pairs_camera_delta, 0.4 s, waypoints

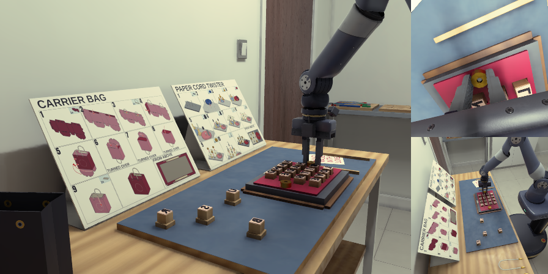R 303 69 1025, 1 98 20, 78 11 -61, 24. Base. Camera 337, -1 -98 -20

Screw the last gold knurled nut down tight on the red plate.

position x=+0 y=+0 z=+0 rotation rx=+0.1 ry=+32.8 rz=+6.2 grip=-24 | base forward=+0 left=+0 turn_left=+0.0
